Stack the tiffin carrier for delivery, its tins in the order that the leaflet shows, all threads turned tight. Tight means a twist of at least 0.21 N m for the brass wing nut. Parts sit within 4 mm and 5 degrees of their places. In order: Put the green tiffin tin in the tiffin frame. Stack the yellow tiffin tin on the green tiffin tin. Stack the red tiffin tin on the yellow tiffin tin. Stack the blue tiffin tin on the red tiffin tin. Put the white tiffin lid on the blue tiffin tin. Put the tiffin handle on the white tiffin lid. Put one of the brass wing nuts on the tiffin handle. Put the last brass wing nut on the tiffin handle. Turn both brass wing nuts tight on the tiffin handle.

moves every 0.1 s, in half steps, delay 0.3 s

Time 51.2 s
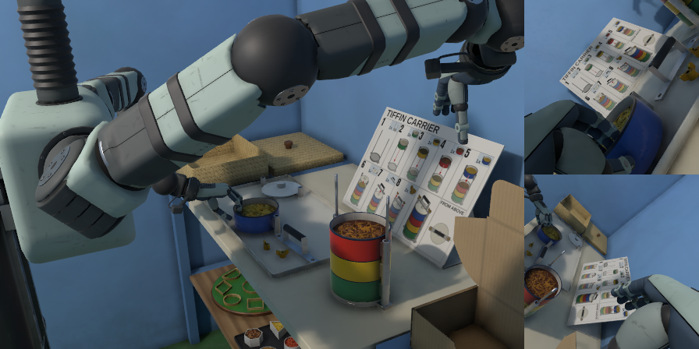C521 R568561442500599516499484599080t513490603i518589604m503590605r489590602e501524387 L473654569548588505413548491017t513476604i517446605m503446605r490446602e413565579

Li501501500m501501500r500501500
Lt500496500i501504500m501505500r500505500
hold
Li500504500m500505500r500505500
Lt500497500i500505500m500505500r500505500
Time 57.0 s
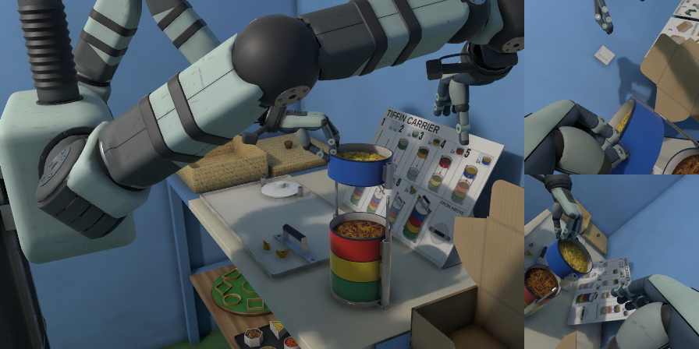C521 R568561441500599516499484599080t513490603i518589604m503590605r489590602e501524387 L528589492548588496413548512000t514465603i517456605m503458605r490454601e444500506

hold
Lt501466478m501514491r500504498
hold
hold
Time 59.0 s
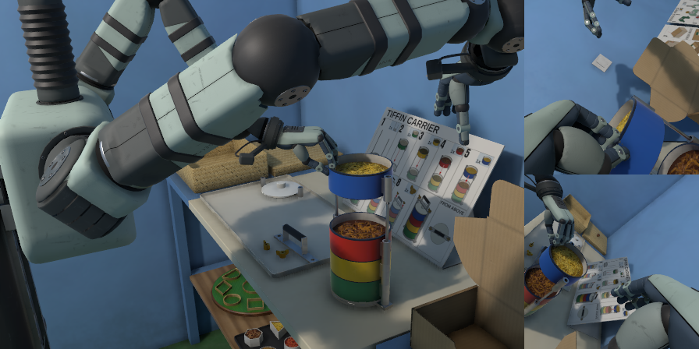C521 R568561441500599516499484599080t513490603i518589604m503590605r489590602e501524387 L527595491554584496418554519000t514466603i517456605m505458605r489454601e451505508

L498558500
L498558500500502498500e547552513
L496554499e542554533
L496540501e530544529
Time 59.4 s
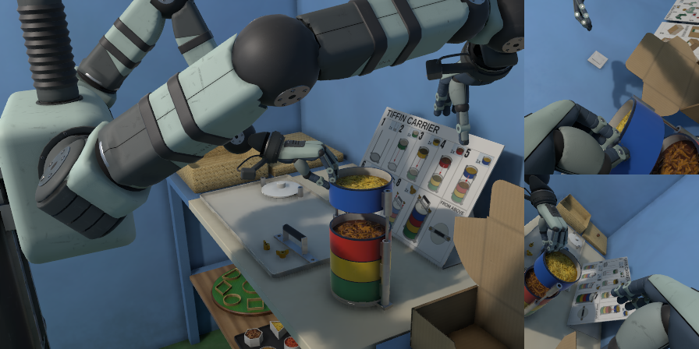C521 R568561441500599516499484599080t513490603i518589604m503590605r489590602e501524387 L528606491554584496418554519000t514466603i517456605m505458605r490454601e459513509

L496526501
L496510499
hold
L496498499
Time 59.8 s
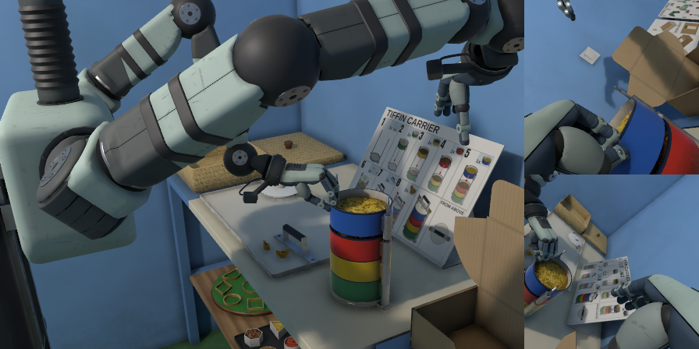C521 R568561441500599516499484599080t513490603i518589604m503590605r489590602e501524387 L528616491554584496418554520000t514466603i517456605m505458605r490454601e466522514

hold
hold
L498500502500500500500t499474486i499520490m500510494r500504498
Lt499490496i500507497m500504498r500501499
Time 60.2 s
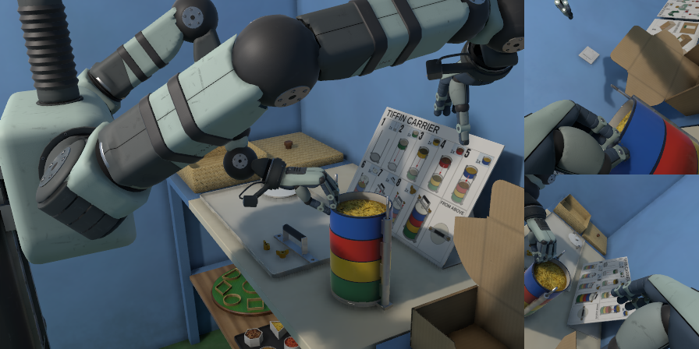C521 R568561441500599516499484599080t513490603i518589604m503590605r489590602e501524387 L527617491554584496418554520000t514466603i517456605m505458605r490454601e466522513

Lt501500500i500499500m501500500r500499500
L498494502t501500500m503499500
L495476507500498500500t500500499m501499500r500499500
L493460519500496502500t499500499i500500499r500499500
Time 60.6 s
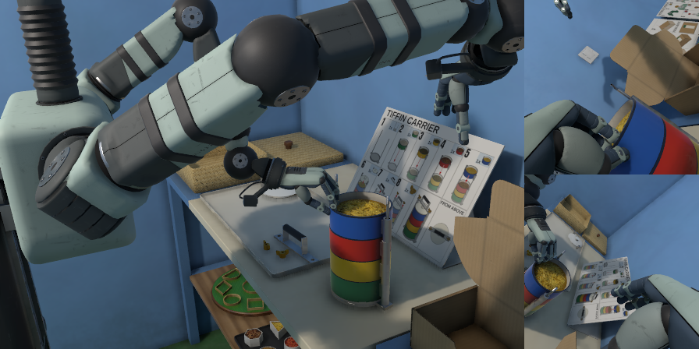C521 R568561441500599516499484599080t513490603i518589604m503590605r489590602e501524387 L527617491554584496418553520000t514467603i517454605m504457605r490454601e466522513

L488474553497490504500t499501499i500498499m501497499r500497500
L483504584497486506500t499506500i500493500m500492500r500493500
L483522601497484508500t499510501i500490501m500488500r500490500
L484528605497482510500t499512502i500488501m499487501r500490500
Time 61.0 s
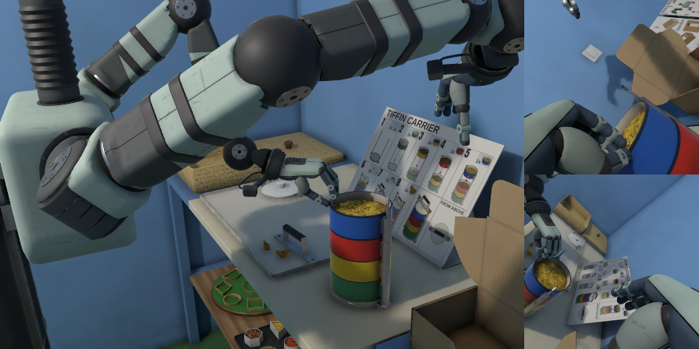C521 R568561441500599516499484599080t513490603i518589604m503590605r489590602e501524387 L527611496552585497416552516001t514468603i517454604m505455605r490452602e462517517

L484530605497480510500t500513501i500488500m499487500r500489501
L483528603497480508500t500513501i500488500m499488500r500488500
L481526602497482508500t500513500i500488500m499488500r500487500
L483526603497482510500t500512500i500489500m499489500r500488500
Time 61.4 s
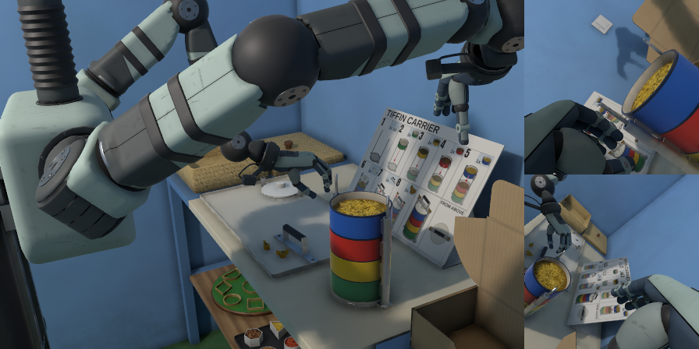C521 R568561441500599516499484599080t513490603i518589604m503590605r489590602e501524387 L524617518547588502412547503027t512480604i517441605m504441606r490440602e461520527

L483526603497482510500t500507500r500493500
L482528605497482508500
L483528603497482508500
L483528603497480510500
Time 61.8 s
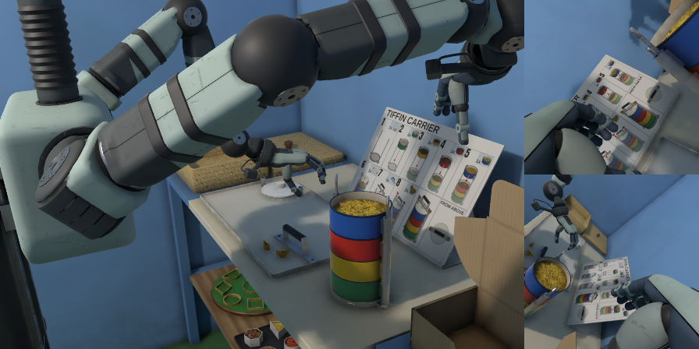C521 R568561441500599516499484599080t513490603i518589604m503590605r489590602e501524387 L520623540540591505409540490054t512494605i517428605m503428605r490426602e459524538

L483526603497480510500
L483526601497482508500
L483526601497482508500
L483526603497482510500
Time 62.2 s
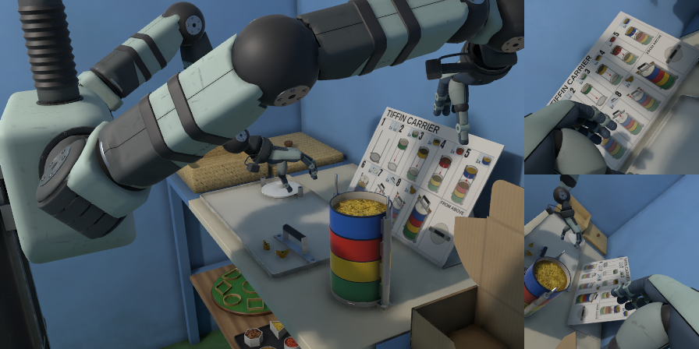C521 R568561441500599516499484599080t513490603i518589604m503590605r489590602e501524387 L517630562533594508409534476056t512495605i517427605m503427605r490425602e456529546

L485526603497482510500
L485526601497482508500
L483528601499480508500
L483526601499480510500
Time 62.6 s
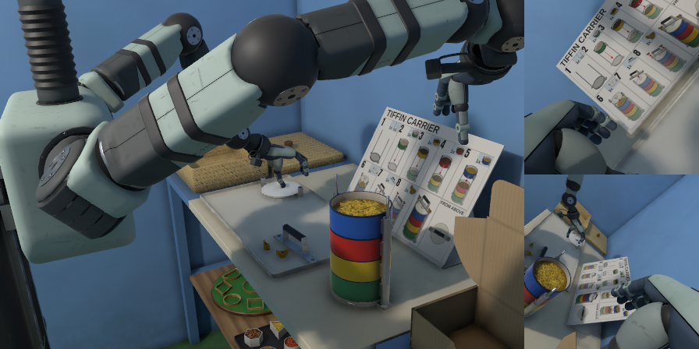C521 R568561441500599516499484599080t513490603i518589604m503590605r489590602e501524387 L514636585525596509411527463056t512495605i517427605m503427605r490425602e454535553

L483526601497482510500
L483526601497482508500
L484526597497482508500
L486524591499484508500
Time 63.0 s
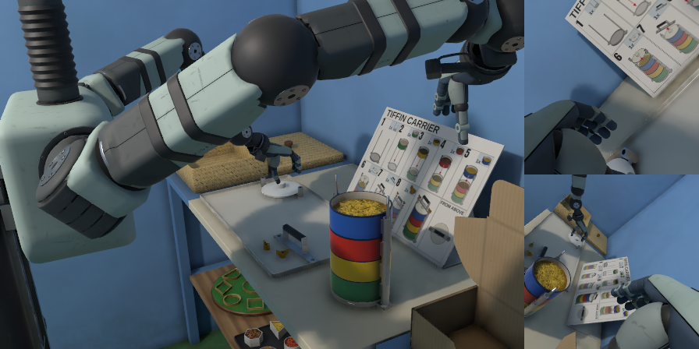C521 R568561441500599516499484599080t513490603i518589604m503590605r489590602e501524387 L510642607517598510416520450056t512495605i517427605m503427605r490425602e452545560

L489518573499488506500
L492512553499490504500
L494504527500494502500
hold
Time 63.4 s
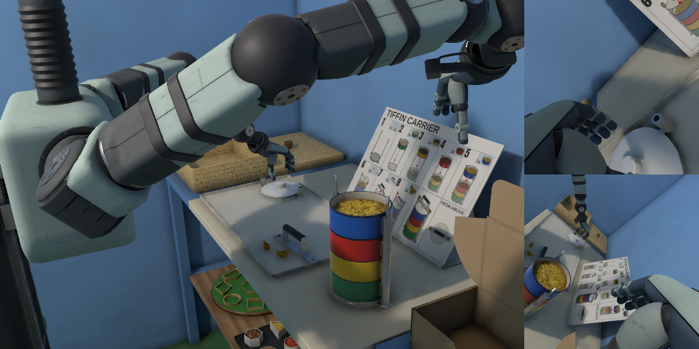C521 R568561442500599516499484599080t513490603i518589604m503590605r489590602e501524387 L508648627511599509421514440056t512495605i517427605m503427605r490425602e449559565

hold
hold
hold
hold
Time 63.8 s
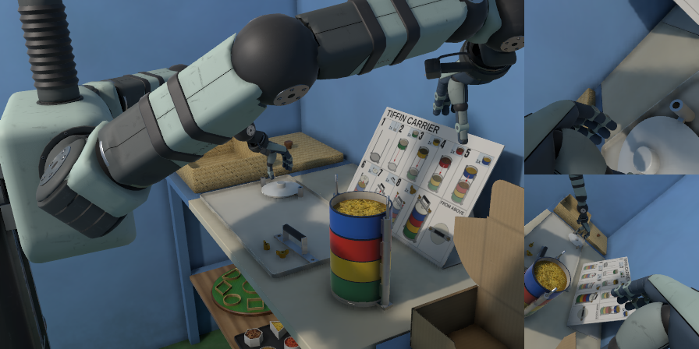C521 R568561442500599516499484599080t513490603i518589604m503590605r489590602e501524387 L507649630509599509423513438056t512495605i517427605m503427605r490425602e448563565

L499498496
L499498494
hold
hold
hold
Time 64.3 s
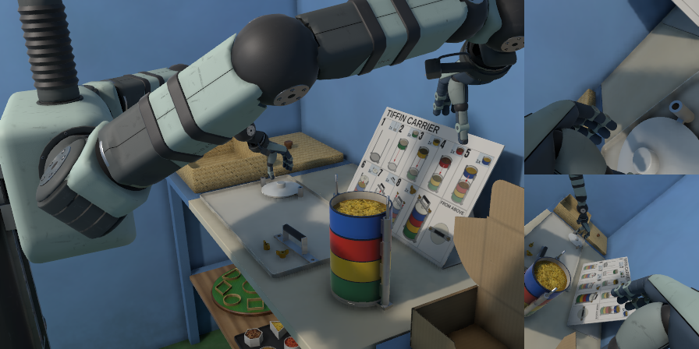C521 R568561442500599516499484599080t513490603i518589604m503590605r489590602e501524387 L507649630510599509423513438056t512495605i517427605m503427605r490425602e449563565

L497518495t500497500i500503500m500503500r500503500
L497536493t500495500i500505500m500505500r500505500
L497542493i500505500r500505500
L499534496t500496500i500505500m500505500r500505500
L498520498t500496500i500505500m500505500r500505500
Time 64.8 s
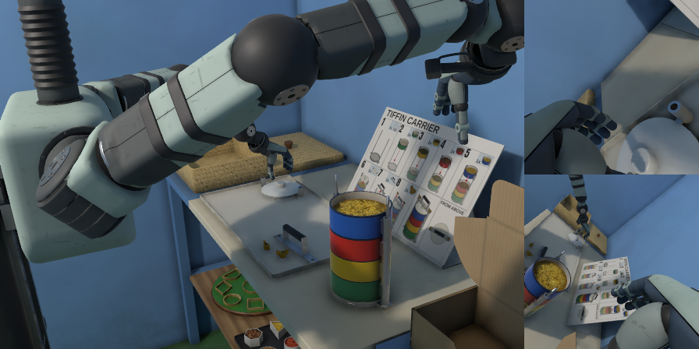C521 R568561441500599516499484599080t513490603i518589604m503590605r489590602e501524387 L507652629509599509423513438053t513494605i517428605m503428605r490427602e449566565

Lt500496500i500505500m500505500r500505500
Lt500496500i500505500m500505500r500505500
Lt500496500i500505500m500505500r500505500
Lt500496500i500505500m500505500r500505500
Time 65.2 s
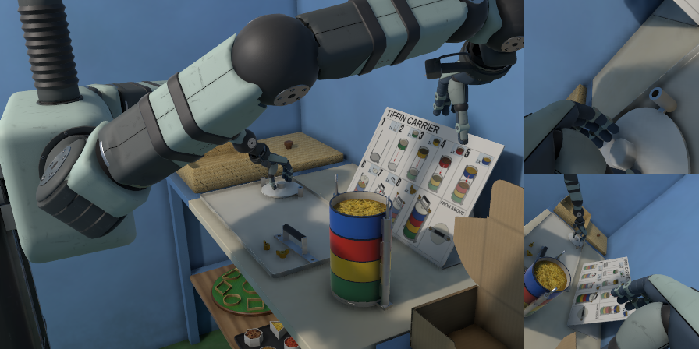C521 R567561441500599516499484599080t513490603i518589604m503590605r489590602e501524387 L507657629510599509423513438043t513490605i517434605m503434605r490433602e448572565

Lt500495500i500505500m500505500r500505500
Lt500495500i500505500m500505500r500505500
Lt500495500i500505500m500505500r500505500
Lt500495500i500505500m500505500r500505500
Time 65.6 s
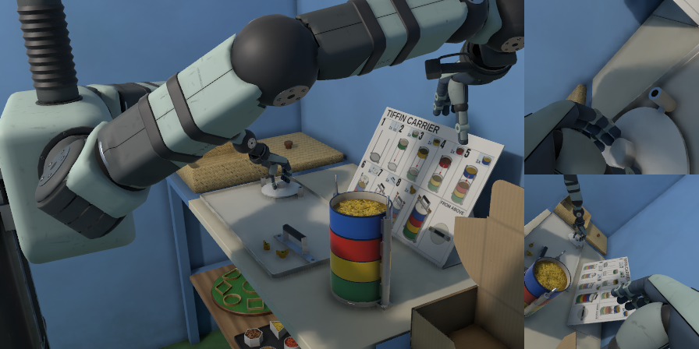C521 R568561441500599516499484599080t513490603i518589604m503590605r489590602e501524387 L507657629510599509423513438034t512487605i517440605m503440605r490439602e448572565

Lt500495500i501500500m500500499r500505500
Lt500495500m500499500r500505500
Lt500497499i500503499m500502499r500505500
Lt501492498i499508498m500506499r500504500
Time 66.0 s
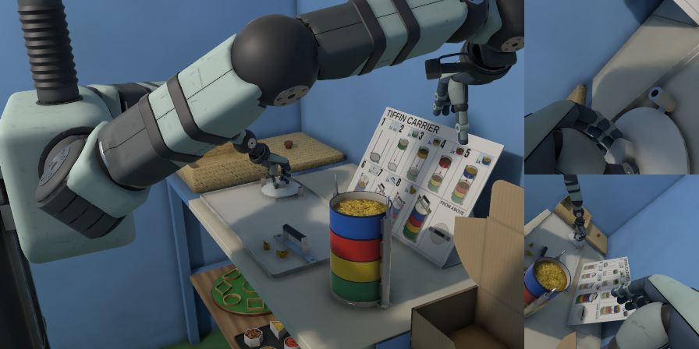C521 R568561442500599516499484599080t513490603i518589604m503590605r489590602e501524387 L507658629510599509423513438025t512482605i517445606m503445606r490445602e448572565

Lt501486496i499512497m501508498
L496496497t502484496
L497474495t502483496i500510497
L499446492m500506498
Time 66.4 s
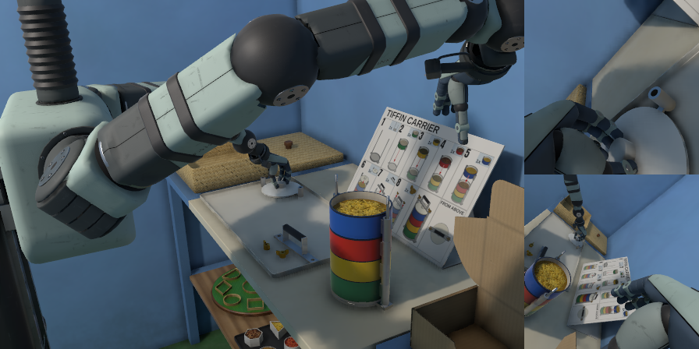C521 R568561441500599516499484599080t513490603i518589604m503590605r489590602e501524387 L507658629510599509423513438022t513480604i518445605m503445605r490451602e448572565

L509428467500502500500
L513426439500504500500
L518430418500504500500
L522440408500504500500
